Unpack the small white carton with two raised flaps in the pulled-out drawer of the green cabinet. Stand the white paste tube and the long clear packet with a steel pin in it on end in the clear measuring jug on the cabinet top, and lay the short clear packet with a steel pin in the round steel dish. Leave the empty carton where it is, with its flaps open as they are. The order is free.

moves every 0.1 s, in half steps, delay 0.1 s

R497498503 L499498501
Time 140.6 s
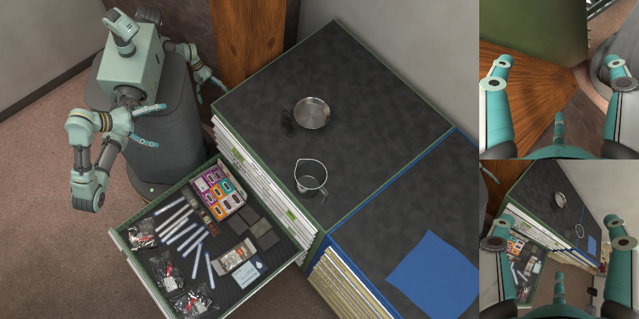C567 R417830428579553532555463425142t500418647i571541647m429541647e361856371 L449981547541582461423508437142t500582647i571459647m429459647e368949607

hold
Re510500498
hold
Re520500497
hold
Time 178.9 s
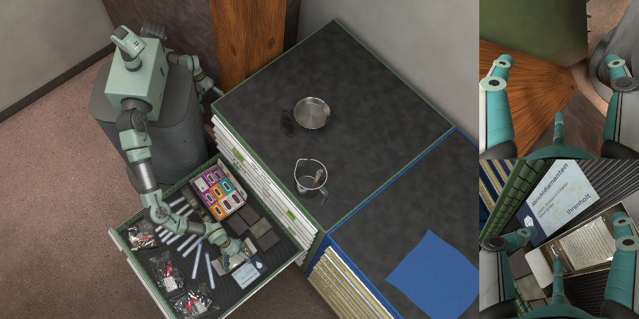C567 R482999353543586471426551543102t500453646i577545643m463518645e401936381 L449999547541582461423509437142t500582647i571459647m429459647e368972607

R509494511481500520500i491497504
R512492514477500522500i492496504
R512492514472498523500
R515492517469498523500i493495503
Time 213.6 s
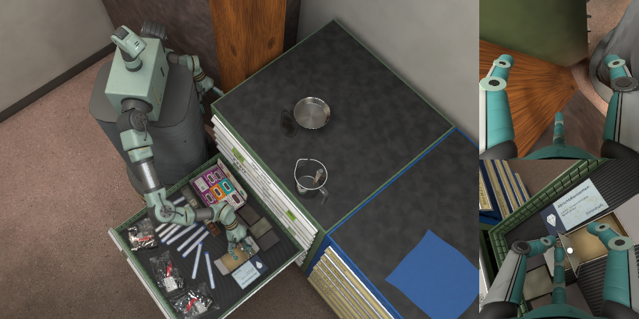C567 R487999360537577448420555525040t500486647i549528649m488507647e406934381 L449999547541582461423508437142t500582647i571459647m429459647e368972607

Ri494496501
Ri491495500
Ri493496500
Ri494497501
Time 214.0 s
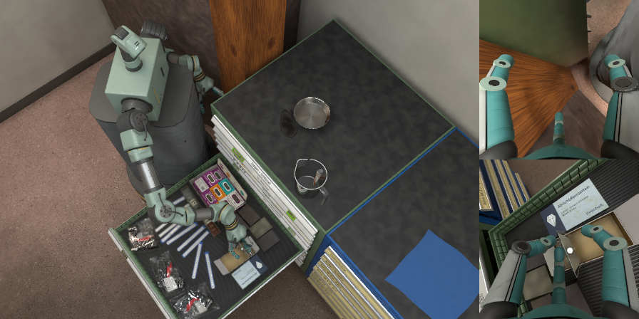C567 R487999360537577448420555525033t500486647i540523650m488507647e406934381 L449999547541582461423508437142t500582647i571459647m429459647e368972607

Ri495497501
Ri495497501
Ri494496500
Ri494496500
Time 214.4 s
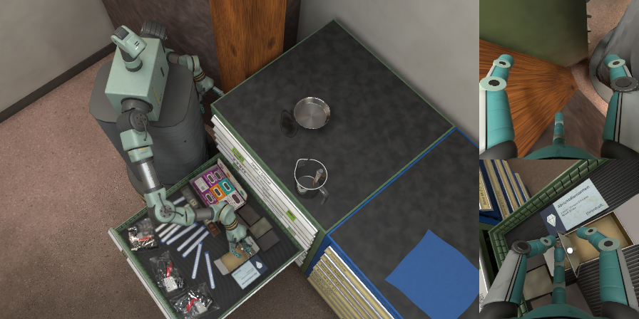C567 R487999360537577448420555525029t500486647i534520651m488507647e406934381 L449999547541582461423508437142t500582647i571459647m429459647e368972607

Ri494496500
Ri494497500
Ri494497499
Ri493496499
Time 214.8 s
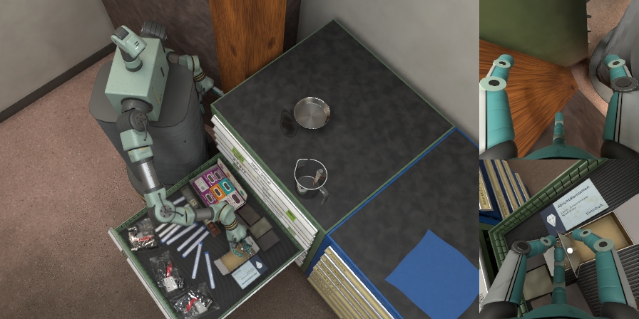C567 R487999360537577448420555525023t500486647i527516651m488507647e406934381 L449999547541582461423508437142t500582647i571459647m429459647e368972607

Ri494496499
Ri494497499
Ri494497499
Ri494497499
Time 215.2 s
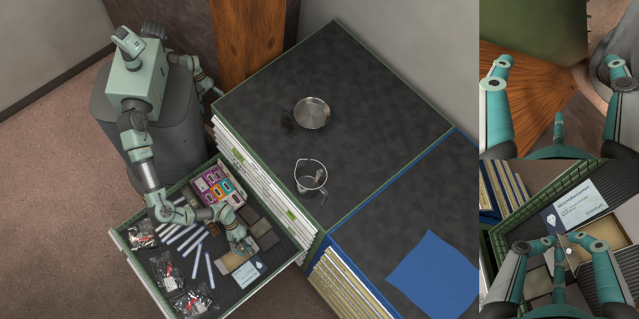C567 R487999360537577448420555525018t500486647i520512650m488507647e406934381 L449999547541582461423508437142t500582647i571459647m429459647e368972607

Ri494497499
Ri494496499
Ri494496498
hold
Rt500501500
R499496501t500502499m501500500
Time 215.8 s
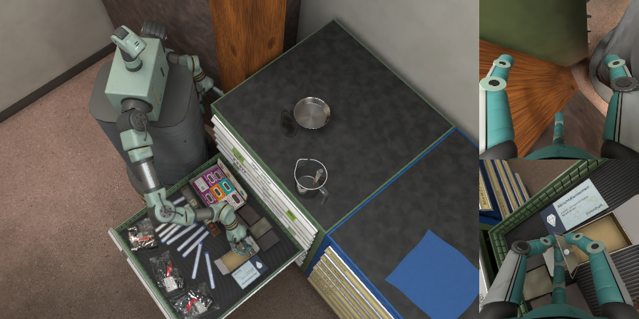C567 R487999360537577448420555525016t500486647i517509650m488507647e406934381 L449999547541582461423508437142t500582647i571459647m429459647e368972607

hold
hold
hold
hold
R497466500
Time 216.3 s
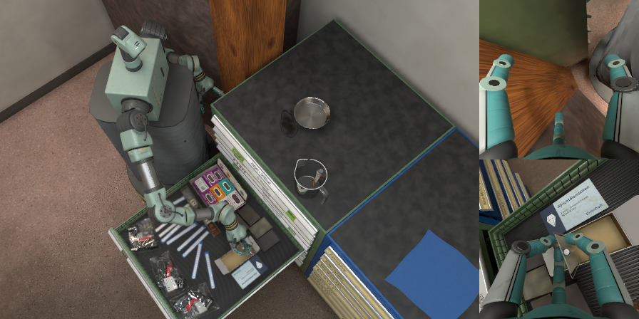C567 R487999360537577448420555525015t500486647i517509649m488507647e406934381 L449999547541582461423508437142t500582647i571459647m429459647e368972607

R497436500
R497410500
R500398503500498500500
R506386508499496499500
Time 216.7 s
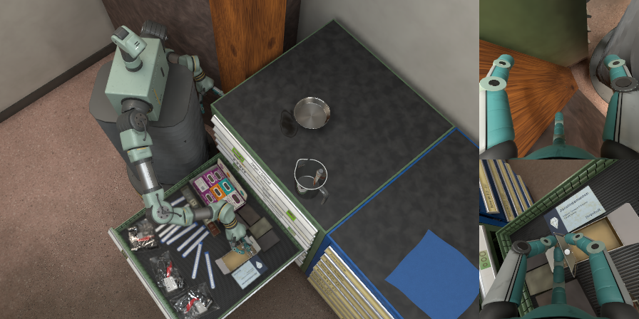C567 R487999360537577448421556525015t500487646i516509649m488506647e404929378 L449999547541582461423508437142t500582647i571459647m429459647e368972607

R513374512499494499500
R517368517499492499500
R519364518499490499500
R520362519497490500500
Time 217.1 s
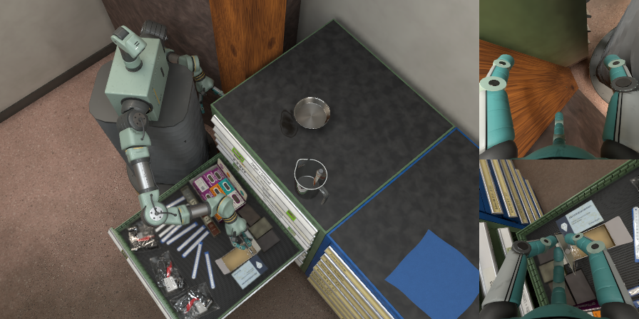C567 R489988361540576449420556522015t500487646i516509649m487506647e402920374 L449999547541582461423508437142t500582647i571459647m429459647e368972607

R522362521497490500500
R522362521499490499500
R520362519499490499500
R520362516499490499500e517456497
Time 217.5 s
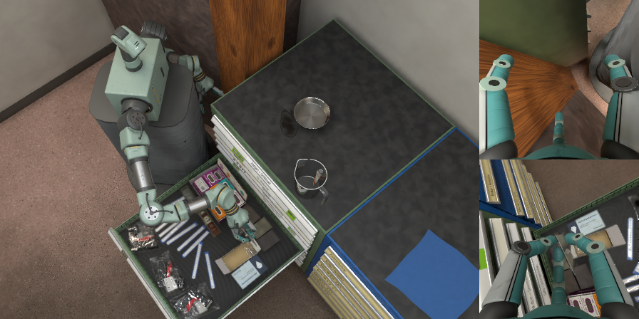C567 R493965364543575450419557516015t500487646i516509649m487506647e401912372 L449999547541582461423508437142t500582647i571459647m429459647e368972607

R522362518499492499500
R522362518499492499500
R522362518499490499500
R522362515497490500500
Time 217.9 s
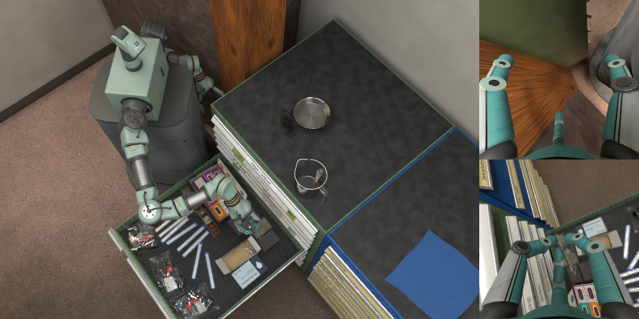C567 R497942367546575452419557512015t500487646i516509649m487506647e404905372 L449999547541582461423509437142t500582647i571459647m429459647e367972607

R522362515497490500500
R522362515499490499500
R522360515499490499500
R526362516499490499500
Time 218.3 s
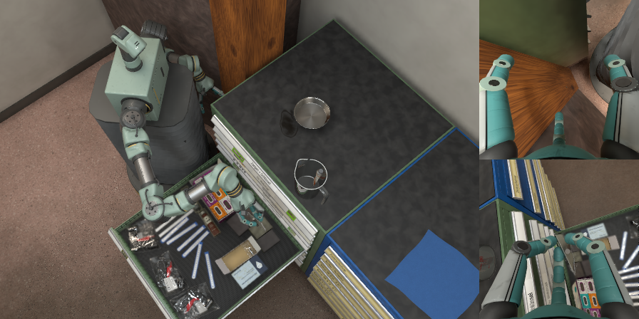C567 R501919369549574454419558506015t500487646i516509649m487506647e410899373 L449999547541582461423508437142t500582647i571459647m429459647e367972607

R530364520499490499500
R542370526497490497500
R550376531497490497500
R563384541497490497500
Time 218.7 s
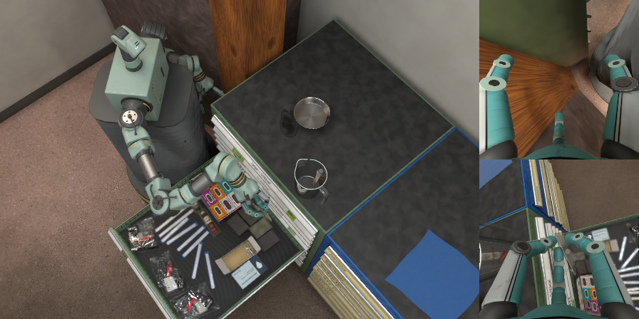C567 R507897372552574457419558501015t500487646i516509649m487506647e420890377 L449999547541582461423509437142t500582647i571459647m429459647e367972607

R572394549499490499500
R584408557497488497500
R594422561496488499500
R602438567497490497500
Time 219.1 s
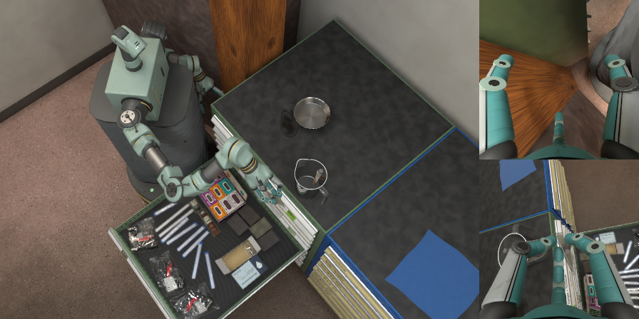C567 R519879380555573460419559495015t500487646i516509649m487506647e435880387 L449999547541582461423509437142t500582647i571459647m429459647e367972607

R607450571497490497500
R609462573497490497500
R608472572497490497500
R596478564497492497500
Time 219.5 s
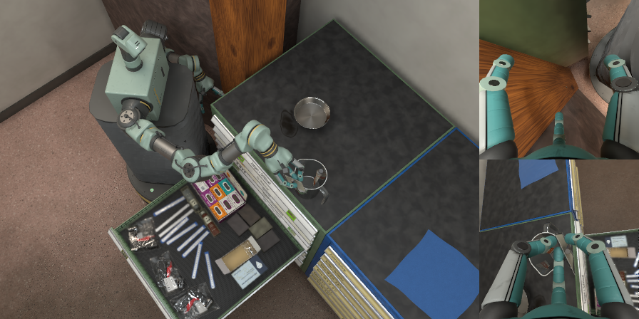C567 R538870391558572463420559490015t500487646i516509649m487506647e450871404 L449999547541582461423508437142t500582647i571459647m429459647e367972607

R579484553497494497500
R548488534
hold
R503496503
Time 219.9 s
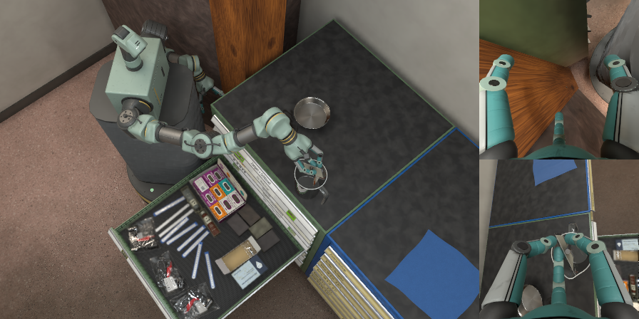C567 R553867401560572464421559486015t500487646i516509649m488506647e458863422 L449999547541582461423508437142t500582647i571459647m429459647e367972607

hold
hold
hold
hold
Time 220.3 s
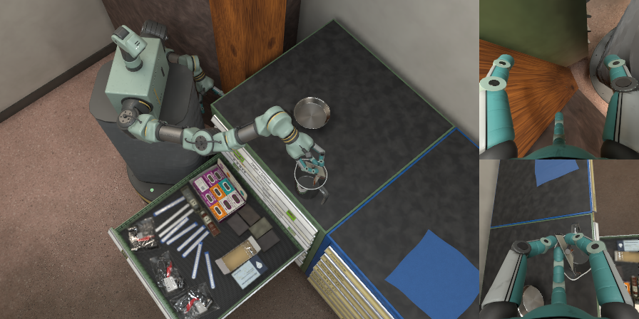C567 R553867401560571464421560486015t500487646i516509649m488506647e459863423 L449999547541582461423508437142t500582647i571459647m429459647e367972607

hold
R492498500
hold
hold
hold
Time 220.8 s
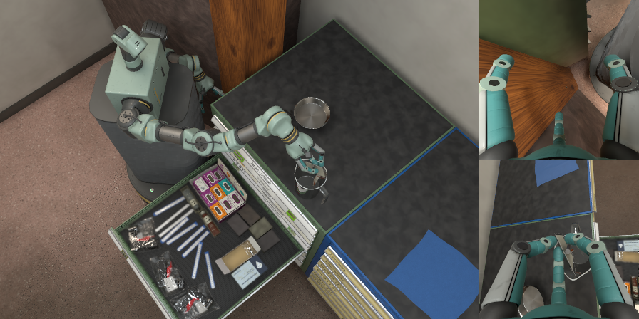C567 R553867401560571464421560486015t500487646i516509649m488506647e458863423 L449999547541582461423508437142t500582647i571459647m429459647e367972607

hold
R487504505503500503500
R480514503506502508500
R477534501510502512500
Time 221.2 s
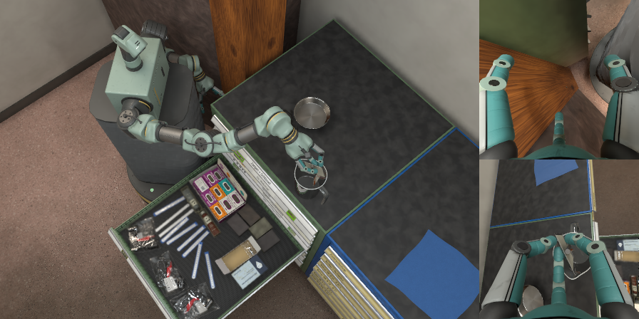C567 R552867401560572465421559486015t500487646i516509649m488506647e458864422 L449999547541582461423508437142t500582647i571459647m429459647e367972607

R480554495512504517500
R488574492513504518500
R497582489513506518500
R505582491510504515500
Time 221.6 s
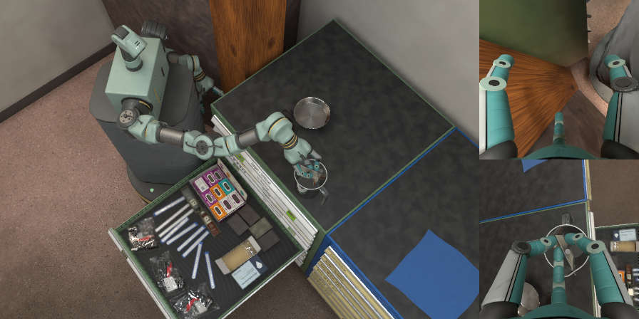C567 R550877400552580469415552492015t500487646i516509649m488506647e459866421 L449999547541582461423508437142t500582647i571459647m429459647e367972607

R508576491507504513500
R508560494506502508500
R504548496503502506500
R500534497
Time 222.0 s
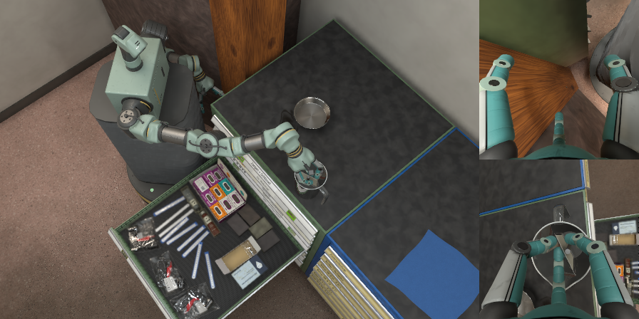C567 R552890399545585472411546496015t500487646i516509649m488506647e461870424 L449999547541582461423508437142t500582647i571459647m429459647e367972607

R499524499
hold
hold
hold
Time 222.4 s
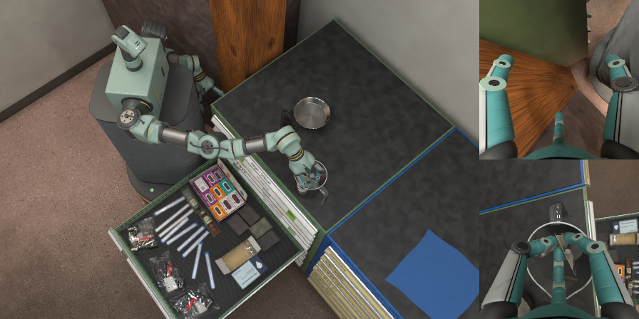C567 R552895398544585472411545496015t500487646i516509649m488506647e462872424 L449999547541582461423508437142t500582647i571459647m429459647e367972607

hold
Rt500499501i504502500
Rm502502499
Rm503502498
Ri504502500m502501499
Ri504503500m499500500
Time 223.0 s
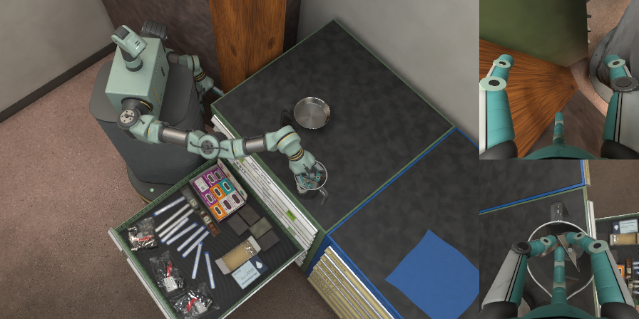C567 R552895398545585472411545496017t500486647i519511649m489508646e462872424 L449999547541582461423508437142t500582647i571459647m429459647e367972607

Rm498499501
Rt500501499i503503501
Ri500501501
Ri496499500
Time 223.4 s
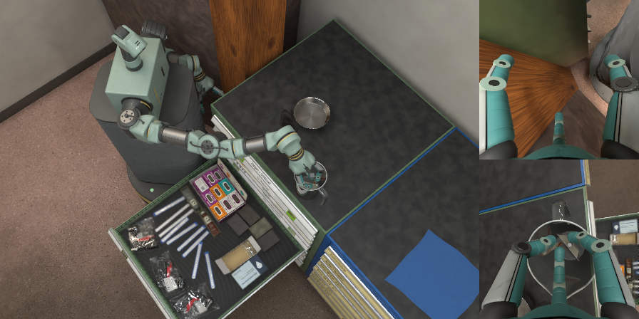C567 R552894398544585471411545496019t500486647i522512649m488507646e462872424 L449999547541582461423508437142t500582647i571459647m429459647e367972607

Ri496499500
Ri496498500
Ri500499499
Ri504501499
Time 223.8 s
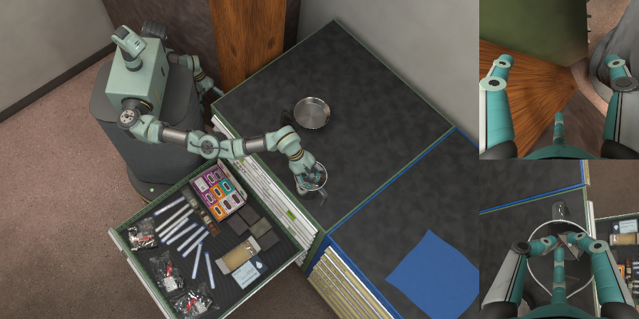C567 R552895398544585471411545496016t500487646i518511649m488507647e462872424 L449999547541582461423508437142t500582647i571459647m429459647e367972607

hold
R492482506t500491500i501500498m492504500
R486454512t500482500i506504498m485508500
R475426515t500476500i513508498m479512500
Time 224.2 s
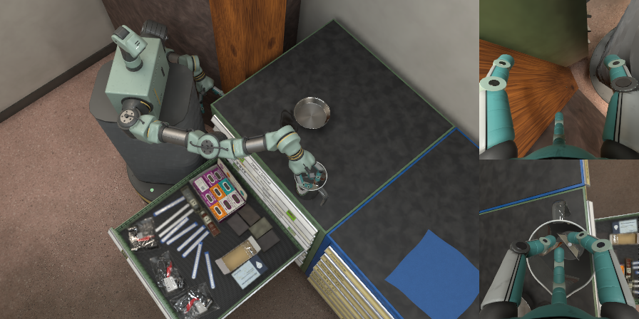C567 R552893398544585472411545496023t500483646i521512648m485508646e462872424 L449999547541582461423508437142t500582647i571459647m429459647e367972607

R459410517501502499500
R445426509501504499500t500490500i509505500
R432458493503508497500e474520429
R425488481504512498500e462540412
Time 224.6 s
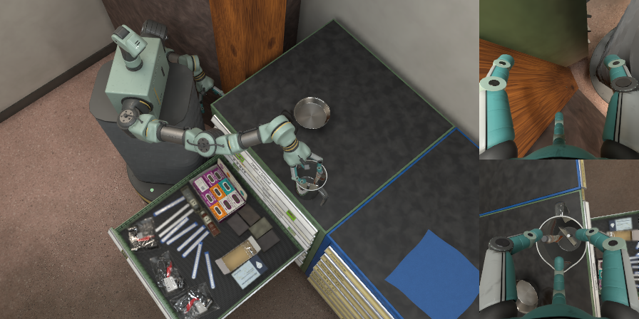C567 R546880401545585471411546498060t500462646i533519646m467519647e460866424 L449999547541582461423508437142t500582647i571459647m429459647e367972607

R420508468504514498500e458546408
R420522454504516498500
R421540441506518497500
R429564435506520497500
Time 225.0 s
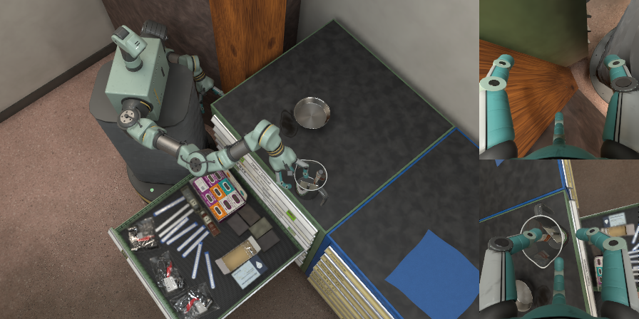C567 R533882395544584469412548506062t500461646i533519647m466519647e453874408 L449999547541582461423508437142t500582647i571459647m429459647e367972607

R438584438506522497500
R441598446504522496500
R438604455504520496500
R435604461506520494500
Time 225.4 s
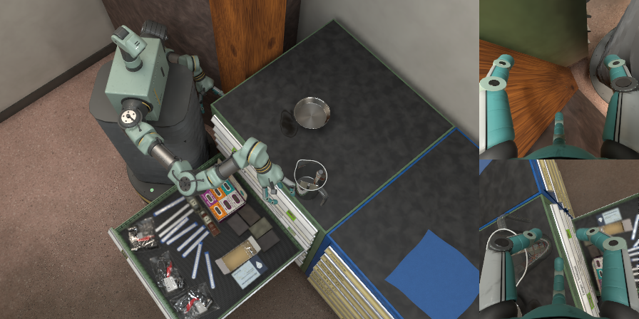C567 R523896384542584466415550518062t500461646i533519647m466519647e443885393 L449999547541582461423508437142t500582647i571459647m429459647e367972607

R434604462507520496500
R434604462506520497500
R435606461506520497500
R438608463506518497500
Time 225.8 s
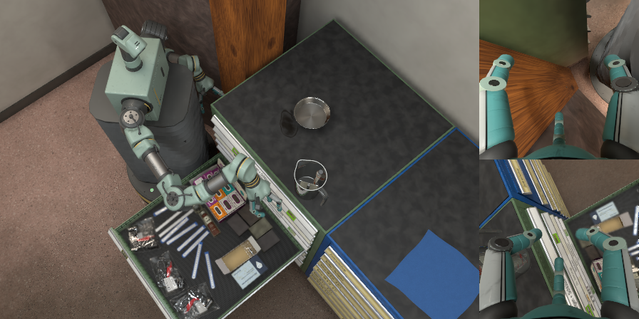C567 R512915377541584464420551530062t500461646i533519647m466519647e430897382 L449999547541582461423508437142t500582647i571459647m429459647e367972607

R441610463504518496500
R444612466504520496500
R447612469504520496500
R451614473506520494500
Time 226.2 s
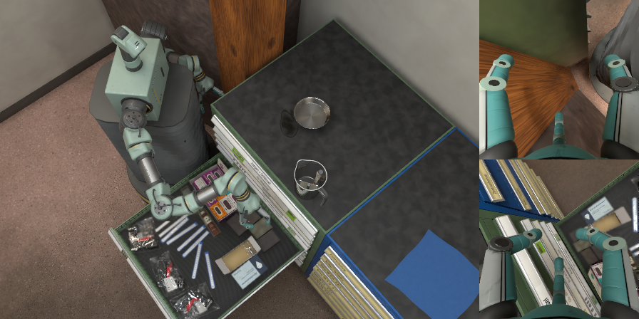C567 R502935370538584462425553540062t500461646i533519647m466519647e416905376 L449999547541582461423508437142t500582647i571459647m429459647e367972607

R455616474506520494500
R460620476504520496500
R464622477504520496500
R467624480504520496500
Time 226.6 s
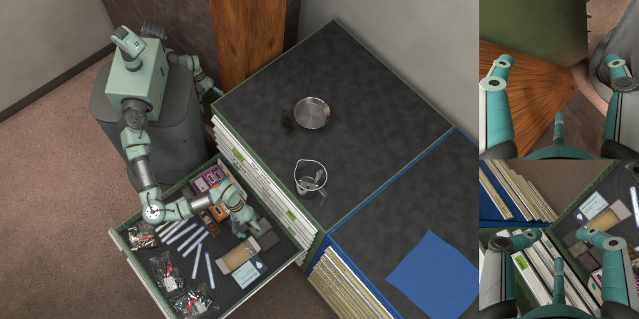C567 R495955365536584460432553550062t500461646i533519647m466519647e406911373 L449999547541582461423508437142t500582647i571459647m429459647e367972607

R471624481506520494500
R474624484506520494500
R476624485504518496500
R477626486504518496500
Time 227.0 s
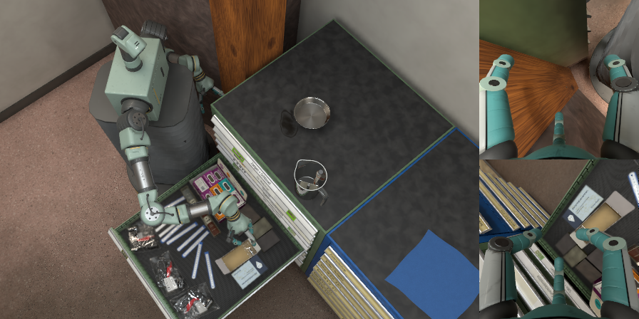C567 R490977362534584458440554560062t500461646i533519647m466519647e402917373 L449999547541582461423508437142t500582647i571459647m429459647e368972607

R478626488504518496500
R481624488504518496500
R484622491504516496500
R489616495
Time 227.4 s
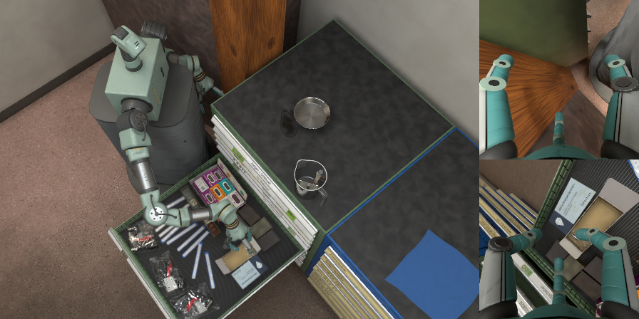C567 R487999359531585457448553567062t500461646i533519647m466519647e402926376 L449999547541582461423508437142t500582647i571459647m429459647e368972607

R491608497
R494594500
R496574502
R499544501
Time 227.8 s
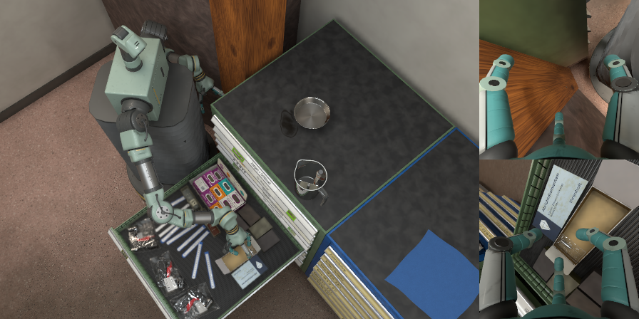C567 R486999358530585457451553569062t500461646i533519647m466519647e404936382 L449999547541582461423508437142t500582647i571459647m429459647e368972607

R499518501
hold
hold
hold
hold
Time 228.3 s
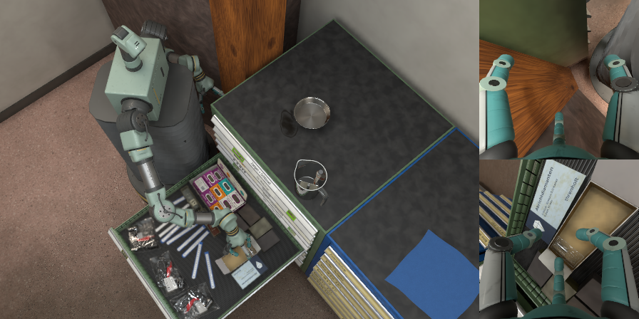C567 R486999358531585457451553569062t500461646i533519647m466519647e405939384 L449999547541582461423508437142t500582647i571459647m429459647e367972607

hold
R501496501
hold
R501494501
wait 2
R499496501
hold
R499500501
R500514503
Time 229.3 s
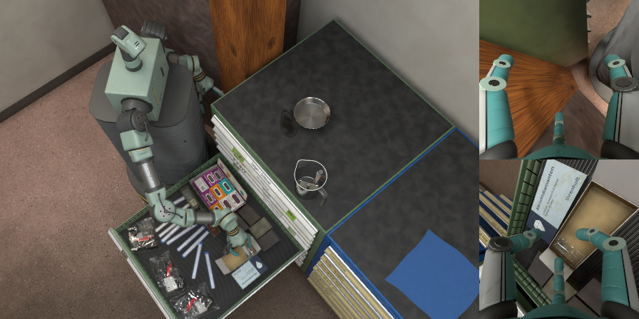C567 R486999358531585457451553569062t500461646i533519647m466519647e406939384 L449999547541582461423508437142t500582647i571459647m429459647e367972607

R503526503
R503532503
R501528501
R499520501
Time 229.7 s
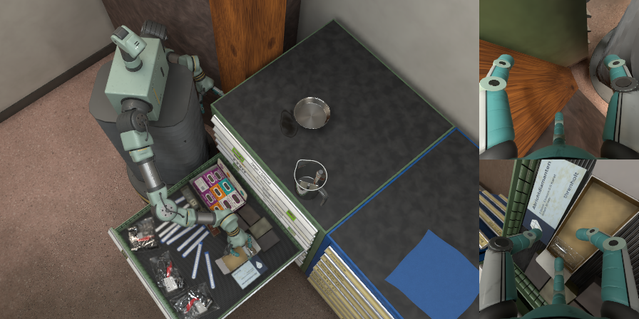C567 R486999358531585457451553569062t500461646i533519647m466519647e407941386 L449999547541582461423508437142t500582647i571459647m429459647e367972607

R497512500
R496506502
R494504500
R493504499m499503501
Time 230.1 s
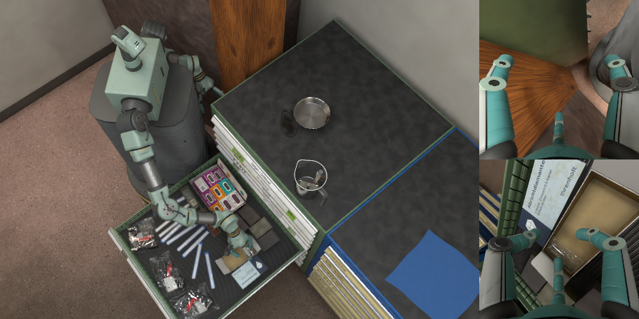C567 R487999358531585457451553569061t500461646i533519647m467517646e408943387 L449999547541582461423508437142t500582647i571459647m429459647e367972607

R493502496
R490502493m500505501
R488502492
R487502493m501506501
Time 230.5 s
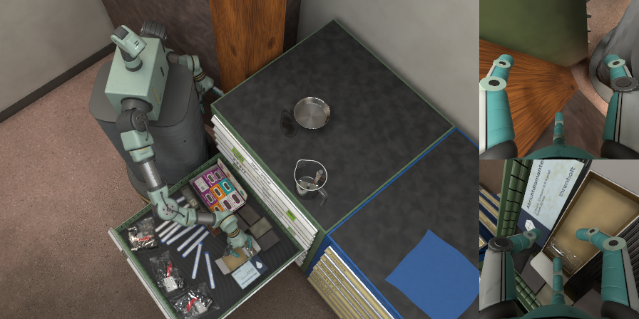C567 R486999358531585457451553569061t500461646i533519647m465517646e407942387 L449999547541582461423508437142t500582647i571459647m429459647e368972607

R487502493
R487502493m501507502
R487502493m500508502
R487502493
